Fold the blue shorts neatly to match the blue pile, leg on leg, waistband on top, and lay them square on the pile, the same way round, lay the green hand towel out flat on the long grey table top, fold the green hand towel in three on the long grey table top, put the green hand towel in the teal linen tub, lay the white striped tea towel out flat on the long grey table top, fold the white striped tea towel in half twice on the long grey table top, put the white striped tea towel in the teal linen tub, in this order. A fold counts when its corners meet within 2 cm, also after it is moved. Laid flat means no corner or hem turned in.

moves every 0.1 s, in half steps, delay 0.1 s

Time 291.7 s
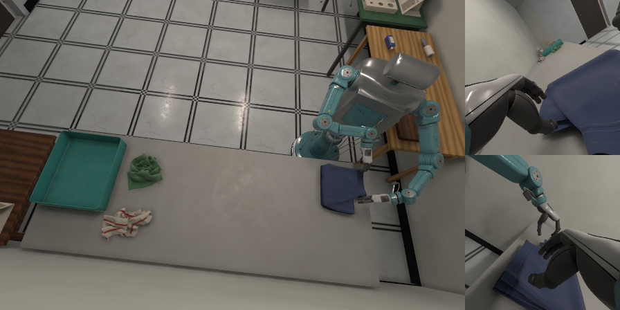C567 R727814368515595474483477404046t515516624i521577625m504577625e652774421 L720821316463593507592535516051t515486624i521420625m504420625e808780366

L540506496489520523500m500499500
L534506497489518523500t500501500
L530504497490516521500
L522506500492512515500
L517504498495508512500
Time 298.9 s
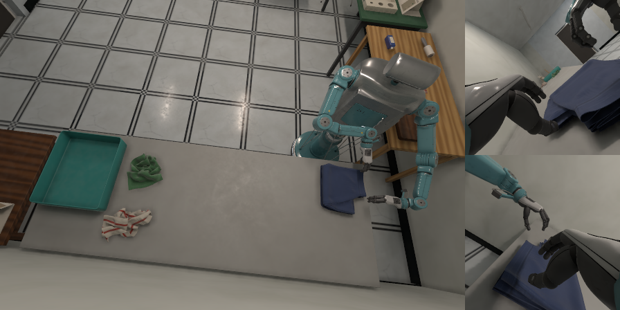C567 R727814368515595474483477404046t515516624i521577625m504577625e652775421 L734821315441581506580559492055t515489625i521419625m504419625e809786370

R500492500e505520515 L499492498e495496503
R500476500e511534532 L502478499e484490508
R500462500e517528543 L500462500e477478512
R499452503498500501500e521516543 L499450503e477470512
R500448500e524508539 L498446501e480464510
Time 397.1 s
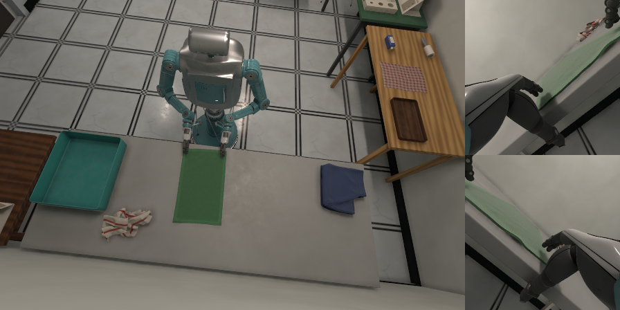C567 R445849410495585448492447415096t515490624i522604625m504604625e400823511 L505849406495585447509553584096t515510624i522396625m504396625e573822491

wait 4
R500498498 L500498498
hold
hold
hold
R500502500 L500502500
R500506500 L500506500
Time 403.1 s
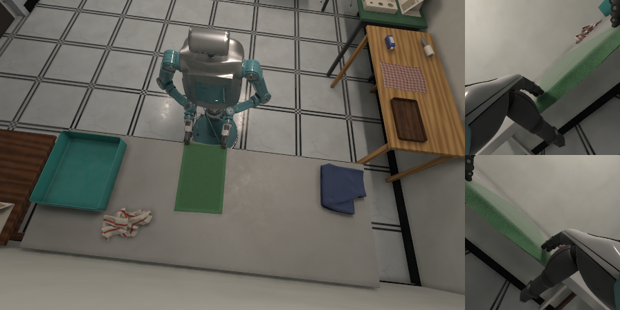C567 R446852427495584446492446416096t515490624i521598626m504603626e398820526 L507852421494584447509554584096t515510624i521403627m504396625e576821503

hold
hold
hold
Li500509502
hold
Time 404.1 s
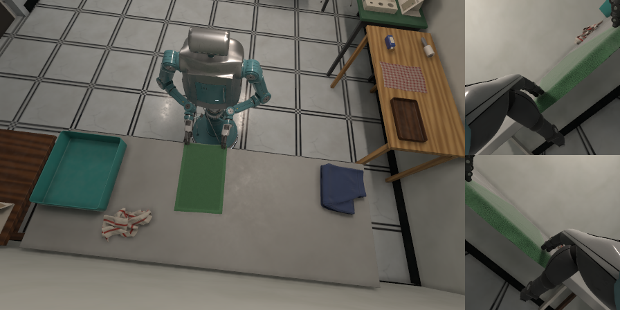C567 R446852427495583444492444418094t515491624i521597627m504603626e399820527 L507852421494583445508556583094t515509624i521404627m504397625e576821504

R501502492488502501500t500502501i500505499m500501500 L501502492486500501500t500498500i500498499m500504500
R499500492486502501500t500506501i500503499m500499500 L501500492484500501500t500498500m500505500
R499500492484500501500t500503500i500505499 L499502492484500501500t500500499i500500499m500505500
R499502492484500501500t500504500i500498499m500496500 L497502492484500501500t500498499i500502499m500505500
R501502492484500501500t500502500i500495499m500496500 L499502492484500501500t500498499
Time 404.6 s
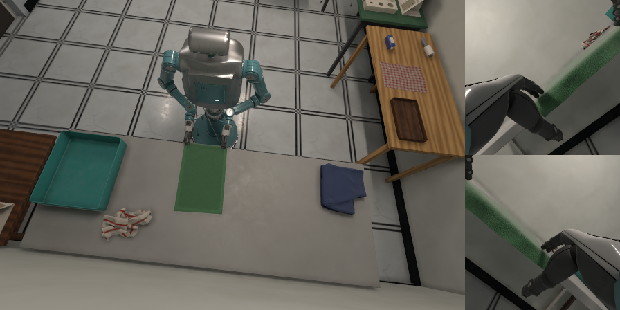C567 R445852425493576435492434425088t516497625i521599626m504601626e400821527 L507852419494575434507566575086t515503625i521402626m504402625e575821505

R501502492484500501500t500503499i500497499m500494499 L499502492486500501500t500496500i500503500m500505500
R499502492486500501500t500503500i500497500m500496500 L499502492486500501500t500496500i500504500
R497502492488500501500t499503500i500496500m500495500 L499502490486500501500i500502500m500501500
R499502492488500501500t499505500m500495500 L499502490486500501500t500492501i500504501m500502500
R499502492488500501500i500497500m500495500 L499502492488500501500t500496500i500503500m500505500
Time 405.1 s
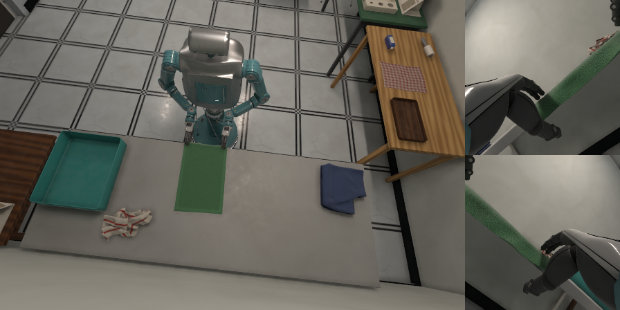C567 R445852423492566425493425434078t515501625i521593626m504594625e401822526 L507852417493565425506576565075t515498624i521407626m504408625e574822504

R499502492488500501500i501496500m500495500 L501502492488500501500t500496500
R497502490488498501500t500504500m500495500 L501502492488500501500i500504499m500505500
R497502490488500501500t500504500i500496500m500495500 L501500492488500501500t500497500m500504500
R497500492488500501500t500504500i500496500m500495500 L499500492488500501500t500497500i500504500m500505500
R499498494488500501500t500504500i500496500m500495500 L499500492490500501500t500497500i500505500m500504500
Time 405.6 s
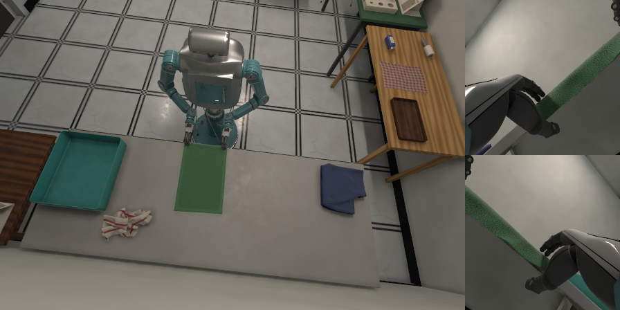C567 R445852420492558419494419442066t515507625i521588626m504587625e401822522 L507852414492557418505582557064t515492625i521412625m504414625e573822501

R497498494492500501500t500504500i500496500m500495500 L501498492492500501500t500496500i500505500m500505500
R497498494494500501500t500504500i500496500m500495500 Li500505500
Rt500504500i500495500m500495500 L502498498498500500500t500496500i500505500m500505500
R500498500t500504500i500495500m500496500 Lt500496500i500505500
R500496500t500504500i500495500m500495500 L500498500t500496500i500505500m500505500
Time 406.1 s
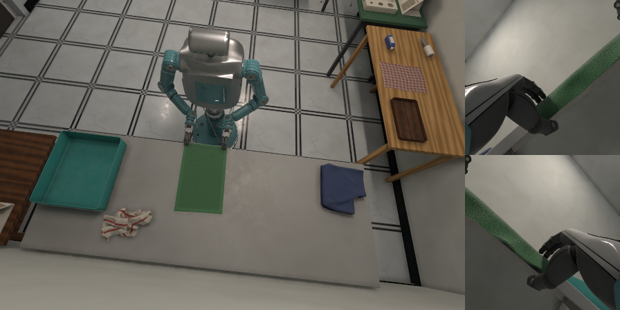C567 R444852419491551415495414449052t515513625i521581626m504579625e401823520 L507851412492551414505586551052t515487625i521420625m504421625e572823499

R500496500t500504500i500495500 L500496500t500496500i500505500
R500496502t500504500i500494500m500495500 L500496502t500496500i500505500m500505500
R500496502t500504500i500495500 L500496502t500496500i500504500
Rt500504500i500495500m500495500 L500496502t500496500i500505500m500505500
R500496500t500505500i500496500 L500496500t500495500
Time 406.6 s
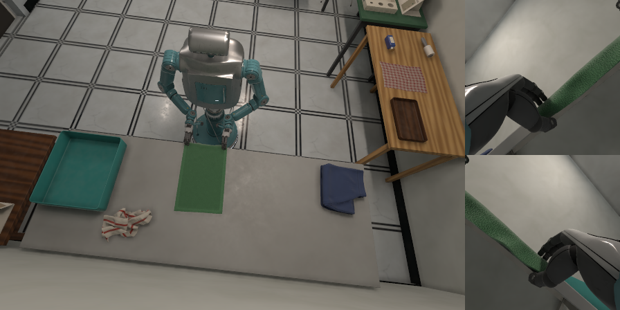C567 R445851419491551415495414449040t515518625i521573626m504573625e401823520 L507851412492551414505586551040t515482625i521427625m504427626e573823499

R500496502t500505500i500495500m500495500 L500496502t500495500i500505500m500505500
R500496502t500505500 L500496502t500495500
R500496502t500505500i500495500m500495500 L500496502t500495500i500505500m500505500
R500496502t500505500 L500496502t499495500
R498494502t500503499i500496499m500498499 L500494502t500496499m500502499
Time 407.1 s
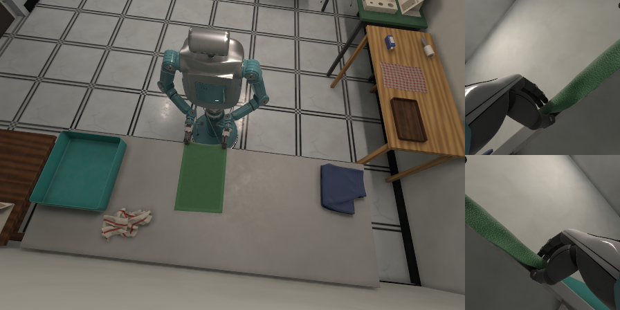C567 R445850419491551415495414449027t515525625i521567626m504567626e400822521 L507849413492551414505586551027t516475625i521433625m505433626e573822500

R498494502t501509498i500492498m500496499 L500494502t500490497i500507498m500505498
R500496504t501514496i499489497m500494498 L500494504t501485496i500510497m500506498
R502496504t501514496i499490497 Lt501487496i500509497m500506498
R500496504t501510497m500496499 L500496502
R500498502i500494498m500497499 L500498502t500494498i500505498m500503499
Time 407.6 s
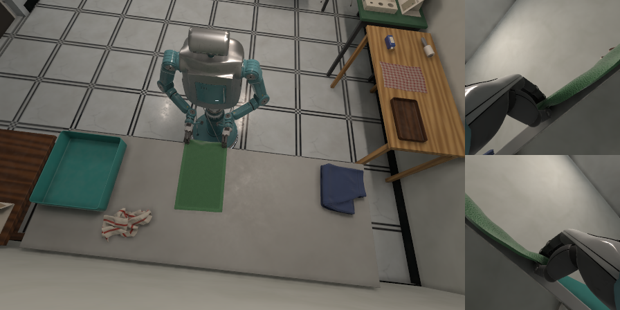C567 R445848420491551415495414449004t516540621i521557624m504560624e400822522 L507848414492551414505586551004t516461622i521442624m505440624e574822500

R500498502 L500498502
Rt500505499i500493498m500498500 Li499505499
Rm500498500 Lm500503500
Rm500497500 Li499506499
Rt500506498i500492498m500496499 Lt501493498i500506498m500503499
Li500507498m500503499
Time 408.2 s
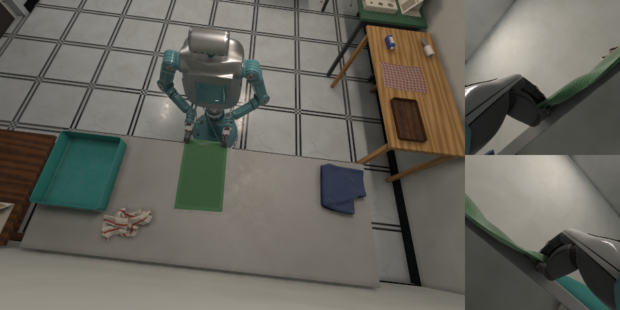C567 R445848420491551415495414449001t516541622i521556624m504558624e400822522 L507847414492551414505586551003t516460622i520443624m504442624e574822501

Rt500507498 Lt501492498m500504499
Ri499492497m500496499
hold
Rt500508497i499491497 Lt501491497i500508498
Lm500504499
Rm500496498
Rt500509497 Lt501490497i499508497m500505499
Lm500505498
L500502500t501489496
Li500509497
Ri499490497
hold
Rm501496498
Rt501510496i500490496m501495498 Lm500505498
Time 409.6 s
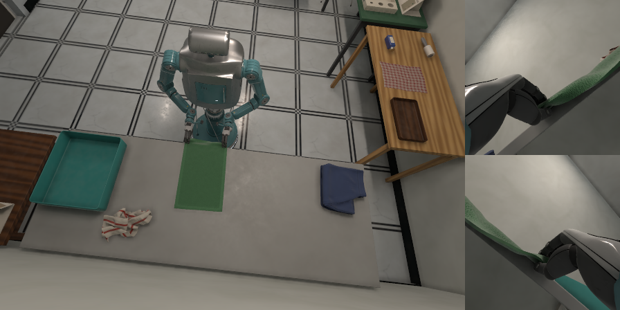C567 R445847420491551415495414449000t516541623i521555625m504556624e400822522 L507847414492551414505586551002t516461623i521444625m504444625e574822501

hold
L500500500
R500498498506500499500 L500496498506500499500
R500490496512500499500 L500490496510500499500
R499482494516498497500 L502482496516500501500
R499476494520498494500 L501478494520502500500t500488496
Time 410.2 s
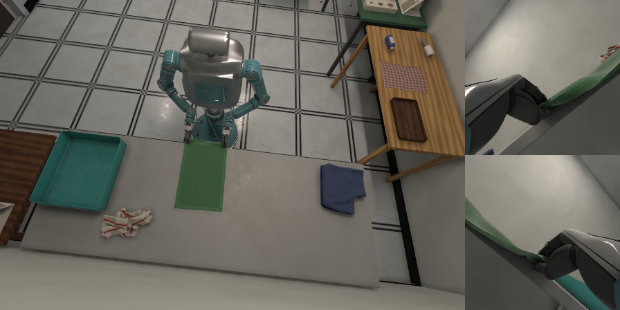C567 R445846420492556418494417444000t517540623i522554625m505555624e400822523 L507846414492555417505583555002t516461623i522444625m504444625e574822501

R497472492524498494500 L499472492524502500500
R497468488526498496500m500497499 L499470488526502500500
R499468486526498496500 L499470486528502502500
R499470486526498496500 L501470486528502502500
R498470482528498496500 L501470484528500500500
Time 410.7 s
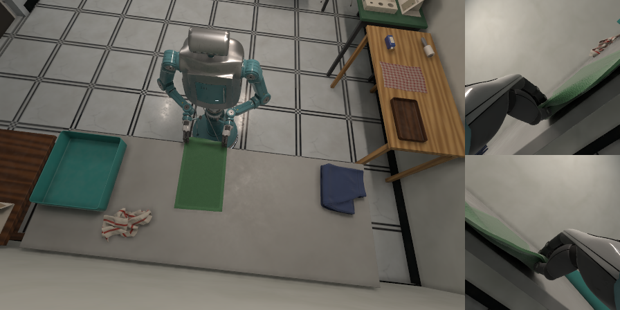C567 R444840418496571430492430429000t517540623i522554625m505554624e400821524 L507840412490571430506570571001t516461623i522444625m504444625e575821502

R498472480528498496500 L498470480528500500500m501505498e498500452
R500472478528498496500 L498472478528500502500i499509496e495500444
R500472476528498496500 L498474478528500502500
R500472472530496495500 L498476476528500500500
R497474470530496495500 L498474472528502500500i499509497
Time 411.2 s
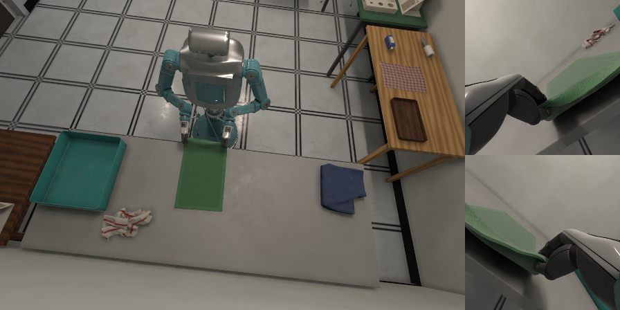C567 R444832413501588452491452413000t517540623i522554625m505554624e398822511 L507832407490587453506548588001t516461623i521445625m505445625e574822490

R497476468528498496500 L497476468528500500500
R499476466528498496500 L499476466528500500500
R499476462528498498500 L499478464528500500500
R498476458526498498500 L498478460528500500500
R496478456524498496500 L498480458526500500500
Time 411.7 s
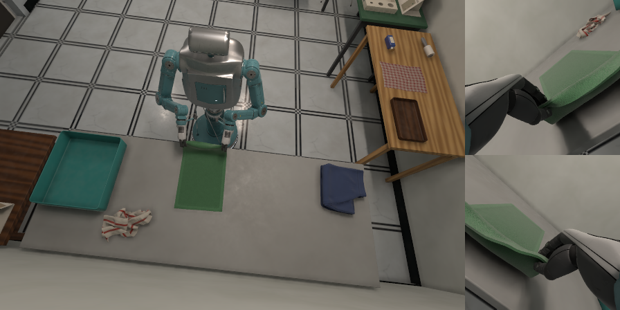C567 R444827405504596473492474404000t517540623i522554625m505554624e400821490 L506827400490596474506527596001t516462624i521445625m505445625e567820473

R496480458522498496500 L498482458522500500500
R498482456522498496500t500511496e510472431 L498484458520500500500
R498486456520498496500 L498486456520500498500
R496490454518498498500 L496490456518500498500t501486495
R498494454514498499500 L496494456516500499500
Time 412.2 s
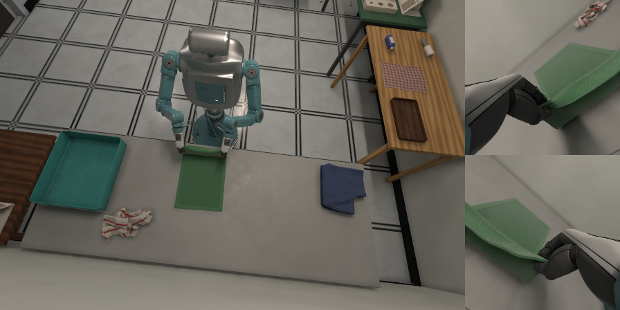C567 R443822395508599494493494400000t516540623i522554625m505553624e404815471 L506823390491599495507506600002t516462624i521445625m505446624e559815457

R498500454512498499500 L498500458512500499500
R496506456512500499500 L498506458510500499500
R496510456510500499500 L498510460510500499500
R498514458508500499500 L499512462508500499500
R499516462506500499500e500478476 L497514466506500499500e494482478
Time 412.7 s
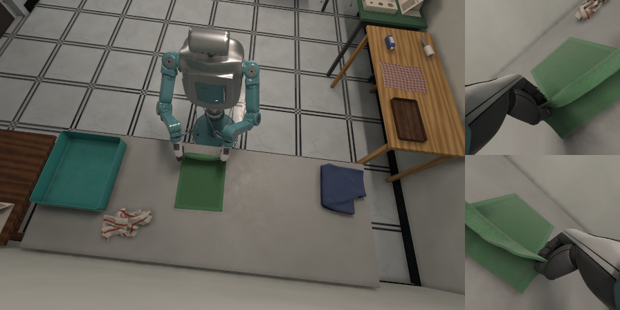C567 R442822383509599506494507400000t516540623i522554625m505553624e408808460 L505823379492599507507493600002t516462624i521445625m505446624e553809447

R499516468e490476479 L499516470504500500500e504480480
R496514474502500500500e491484485 L500514476e509482483
R498512482 L500510482e507488489
R499508490 L499506492e503494494
L500502498
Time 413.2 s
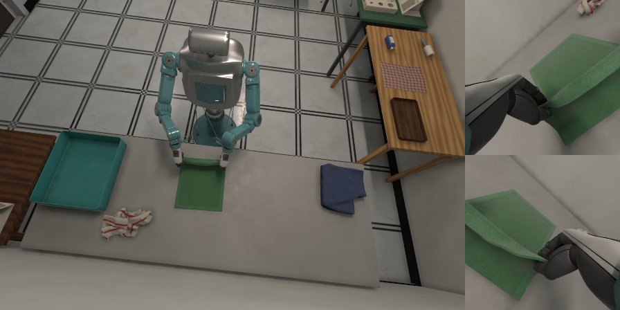C567 R442826376509599510494511401000t516540623i522554625m505553624e407803455 L505827372493599511507490599002t516462624i521445625m505446624e553804442

hold
hold
L500500500502500500500
hold
L500500500
R500502496502500500500 L500502496
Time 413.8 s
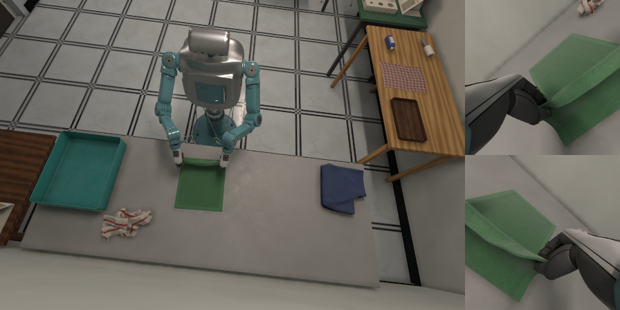C567 R442827375509599510494510401000t516540623i522554625m505553624e407803455 L505827372493599511507489599002t516462624i521445625m505446624e554804442

R501504492504500498500 L499506492504500500500
R501508488506500497500 L499510486506500499500
R501512484508500499500e503484484 L498512482508500501500
R500516480508500499500e500476480 L498514480508500501500e492480483
R498518476508500499500e502474480 L500518478510500499500e498472478
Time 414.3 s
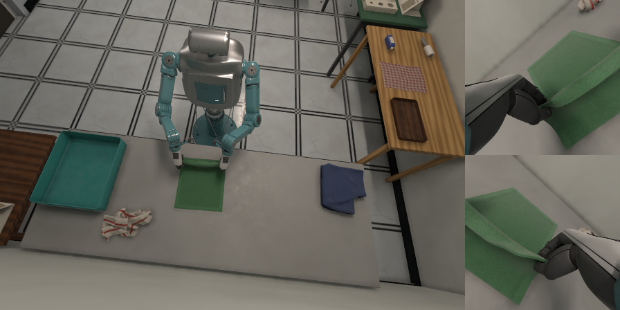C567 R442828373510599514495514401000t516540623i522554625m505553624e408801453 L504829369493599515507485599002t516462624i521445625m505446624e552802440

R498520476508500499500e508476479 L500520476510500499500e496472476
R498522478510500499500 L500520476510502499500
R498522478508500499500 L500520478508502499500
R498520480508500499500 L498520478508500499500
R498522482508500499500 L498522478508500499500
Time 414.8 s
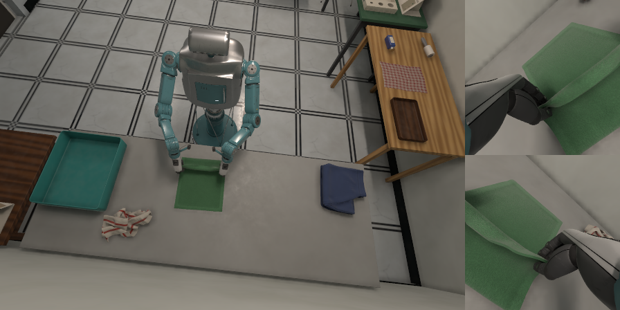C567 R441834367511597522495523403000t516540623i522554625m505553624e411795447 L504834363494597524508476597002t516462624i521445625m505446624e549796435

R500524482508500499500 L498522480506500497500
R500522482506500501500 L498522482506500497500
R501520484504500502500 L499520484506500497500
R499518488504500502500 L499518488i499509497
R499514492 L499514492502500498500
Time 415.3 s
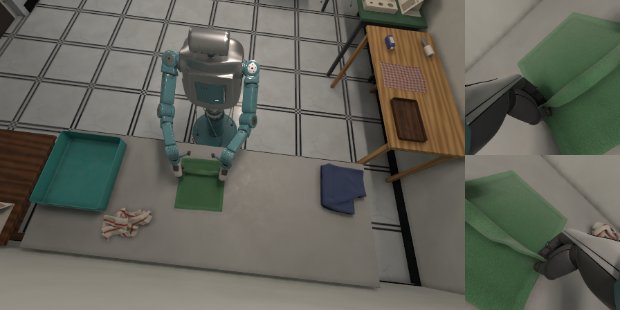C567 R441839363511595528495529404000t516540623i522554625m505553624e417789442 L504840359495595531507470595002t516462624i521446625m505446624e542790431

R500508496502500500500 L500508496
hold
Lm500504499
hold
hold
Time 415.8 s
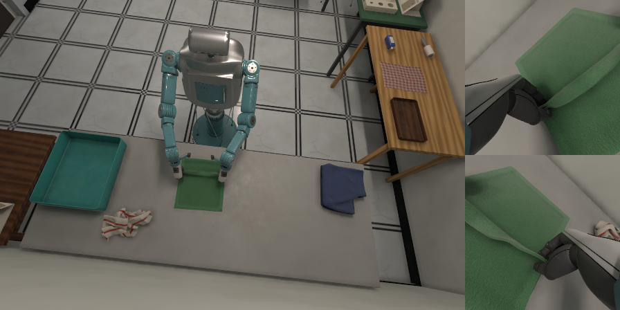C567 R441841362511595530495531405000t516540623i522554625m505553624e419787441 L504842358496595531507469595002t516463624i520446625m505446624e540789430

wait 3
R500502496496500500500t500510497i499492497 L500500498498500500500i500508497
R499502494492500503500t500504499i499497498m500501500 L500502496494500501500t500492497i500503498m500500499
R501502494490500503500t499497501i499503500m500505501 L500502496492500501500t499500500i501497500m500495501
R501502494490500501500t499494501i499505500m500506501 L500502496490500501500t499502501i500495501m500495501
R501504494492500501500t499490501i500508500m499509501 L500502496490500501500t499507501i500492501m500492501
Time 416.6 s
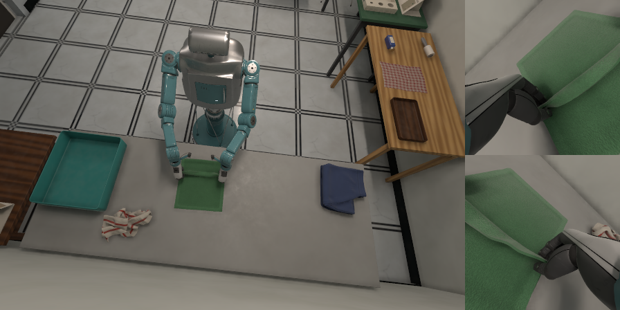C567 R441842361509596526494526404000t516540623i521556625m505555624e418788442 L504842357496596528507472596003t516463624i521445625m504444625e541790431

R499502494492500501500t499494501i500505501m500504501 L498502496492500501500t499505500i500496500m500496500
R499500494492500501500t500493500i500506500m500505500 L497502494492500501500t500507500i500494500m500494500
R499502494492500501500t500497500i500502500m500502500 L499502494492500501500t500501500i500499500m500499500
R499502494492500501500t500495500i500505500m500505500 L500502496492500501500t500506500i500494500m500495500
R499502494492500501500t500498500i500502500m500503500 L500500496492500501500t500502500i500498500m500498500
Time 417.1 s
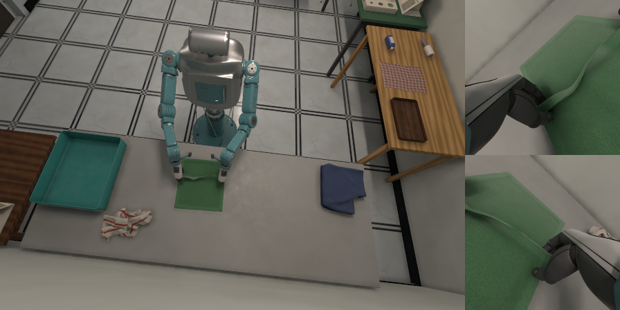C567 R441842359509598518494518402020t515529624i521564625m504564625e417791443 L503842355495598520507481598018t515470625i521437625m504436625e543793433

R500502496492500501500t500494500i500506500m500506500 L500500496490500501500t500507500i500493500m500493500
R501500494492500501500t500497500i500502500m500502500 L499500494492500501500t500501500i500499500m500498500
R501500494492500501500t500493500i500506500m500506500 L499500494492500501500t500506500i500494500m500494500
R499500494492500501500t500497500i500502500m500502500 L499500494492500501500t500502500i500499500m500499500
R500500496492500501500t500494500i500506500m500506500 L500502496492500501500t500507500i500494500m500494500
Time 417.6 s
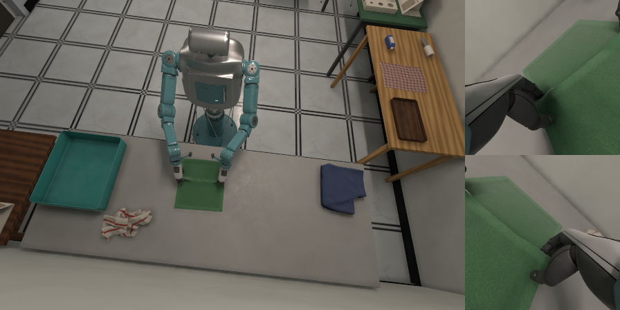C567 R441843357508599511494511401033t515523624i521571625m504571625e416793445 L503843353494599512507488599031t515476625i521430625m504430625e545795434

R499500494492500501500t500498500i500502500m500502500 L500500496492500501500t501502500i500499500m500499500
R499500494492500501500t501494500i500507500m500506500 L502500496492500501500t501506500i500494500m500494500
R499500494492500501500t501498500i500502500m500502500 L499500494492500503500t500501500i500499500m500499500
R500500496492502501500t500493500i500507500m500507500 L499500494494498501500t500506500i500493500m500494500
R498500496492502501500t500498500i500502500m500502500 L499500494494498501500t500502500i500499500m500499500
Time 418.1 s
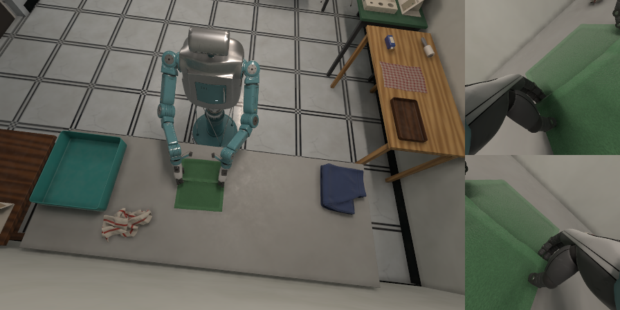C567 R441843355507600503494504400045t515517624i521577625m504577625e415795447 L503843352493600505507496600042t515481625i521425626m504425626e546797436

R499498494492500501500t500493500i500507500m500507500 L499498494492500501500t500507500i500494500m500494500
R499498494494500501500t500498500i500502500m500502500 L501498494492500501500t500502500i500499500m500499500
R499500494494500501500t500493500i500506500m500506500 L499500494494500501500t500506500i500494500m500494500
R499500494494500501500 L499500494494500501500t500507500i500493500m500493500
Rm500504500
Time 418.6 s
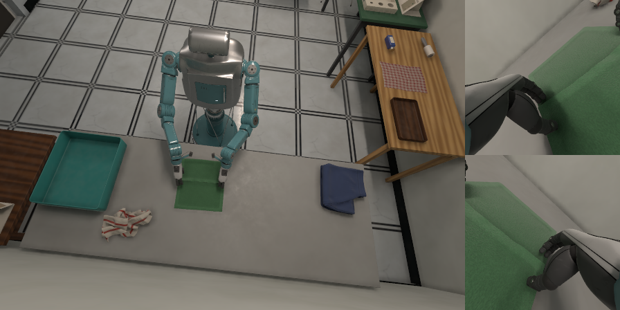C567 R441842353507600497493497400059t515510624i521584625m504584625e414797448 L503842350493600499507502600055t515488625i521418626m504418626e547798437

hold
hold
hold
R502492500500500502500m500499500 L500492500m500501500
R502482500t500502500m500499500 L500482500500500498500t500498500i500502500m500502500
R502472500498500504500t500501500i500499500m500498500 L500474498498500496500t500496500
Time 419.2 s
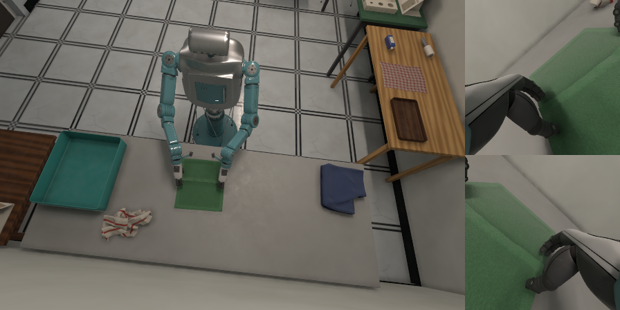C567 R441841353506600496493497400064t515507624i521586625m504586625e414797448 L503841350493600498507503600065t515493625i521414626m504414626e547799437

R502468498500500504500t500504500i500497500m500497500 L500470496497500494500t500499500m500502500
R502468498501500506500i500498500m500499500 L500466496499500494500
R502468496501500506500t500508500i500496500m500498500 L500468496499500494500t500496500i500504500m500503500
R500472496t500504500i500496500m500495500 L499472494t500499500i500502500
R502478496500500504500t500503500i500498500m500498500 L497478494500500496500t500496500i500505500m500505500
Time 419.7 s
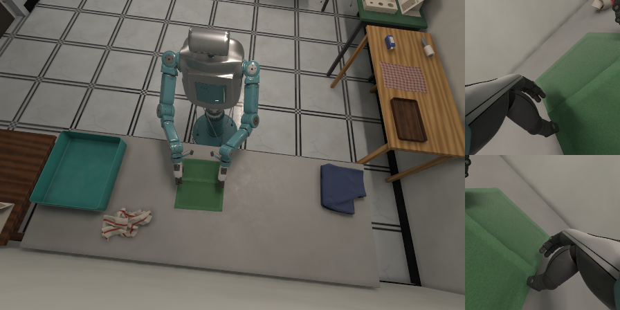C567 R441833352501600496494496400055t515513624i521583625m504584625e414795446 L503833349498600496507504600058t515490625i521417626m504417626e547796435

R502486496t500507500i500494500m500496500 L498486496t500496500i500505500m500506500
R500490496t500504500i500495500m500496500 L500490496i500505500m500506500
R498496496i500495500m500495500 L502496496t500496500i500504500
R500498496t500502500m500498500 L500498496t500496500
Rt500508499i500495499m500497499 Lt500499500
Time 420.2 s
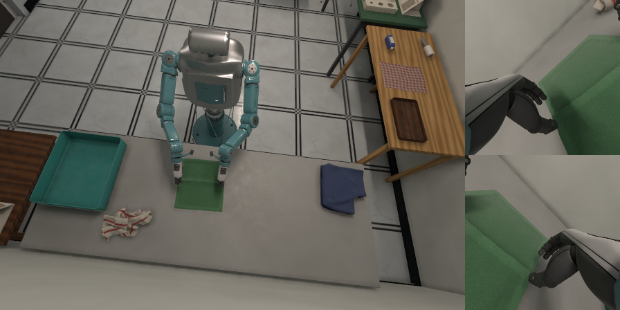C567 R441830351500600496494496400043t515519624i521576625m504577625e415793445 L503830347499600496507504600046t515485625i521423626m504424626e546794433

R500500500t500501500i500498500m500499500 Lt500495499i500504499m500502499
Rt500497500i500501500m500499500 Lt500498500i500501500m500500499
Lt500499500
Lm500499500 B501500500
B509500500
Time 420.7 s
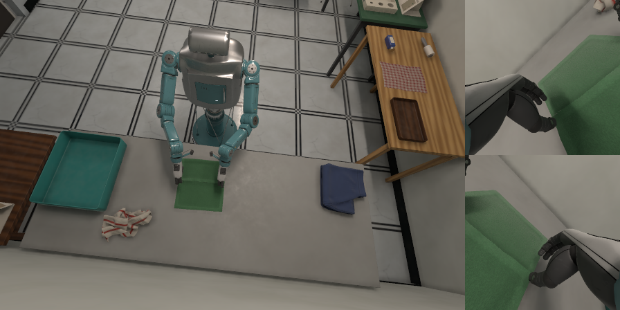C567 R441830351500600496494496400042t515519624i521575625m504576625e415792445 L503830347499600496507504600042t515482625i521425626m504425625e546794433

B522500500
B537501500
B549501500
B556501500
B558500500
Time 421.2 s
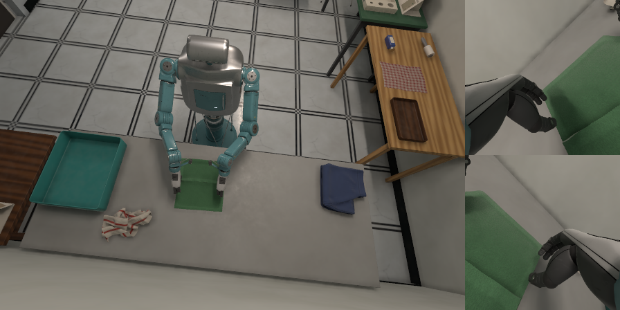C567 R440830334500600496494496400042t515518624i521575625m504575625e414792430 L502830330499600496507504600042t515482625i521425626m504425625e545794419

B554500500
B546500500
B534501499
B519501499
hold
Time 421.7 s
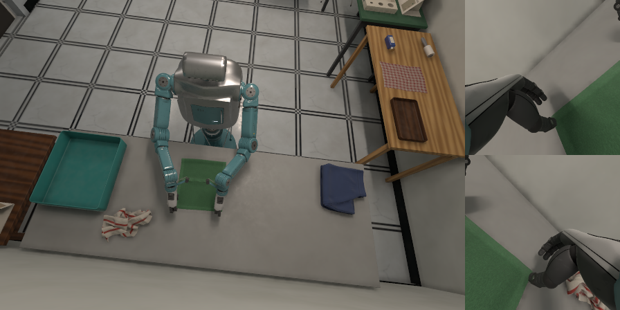C567 R437831309500600496493496400042t515518624i521575625m504575625e412792404 L499831305499600497507503600042t515482625i521425626m504425625e542794392

hold
hold
hold
hold
hold
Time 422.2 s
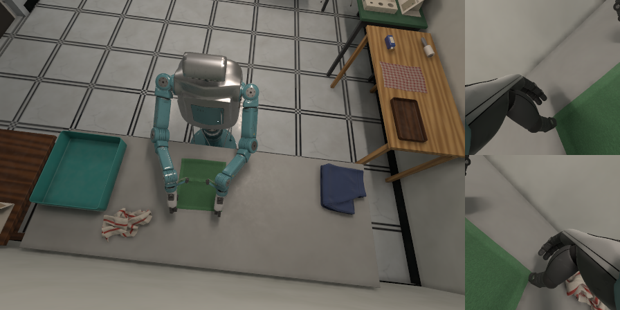C567 R437830309500600496493496400042t515518624i521575625m504575625e412792402 L499830305499600496507504600042t515482625i521425626m504425625e542794391

hold
R500506500 L500506500
R500514500 L500514498
R500522500502500500500 L500522500502500500500
R500526498 L500526500
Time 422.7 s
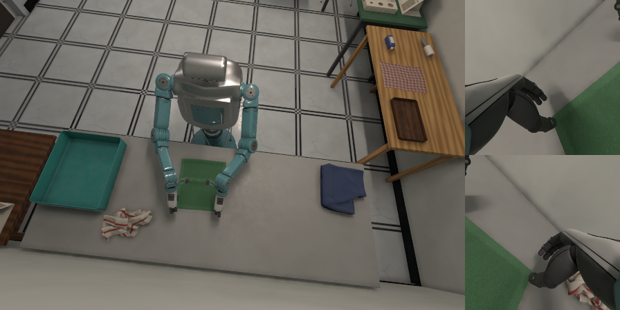C567 R437832309500600496493496400042t515518624i521575625m504575625e412793403 L499832305499600496507504600042t515482625i521425626m504425625e542794391

R502530498502500500500 L500532498504500500500
R502534498504500500500 L500534498
R500532498 L500530498502500500500
R500528498502500500500 L502528500502500498500
R500524500 L500522498
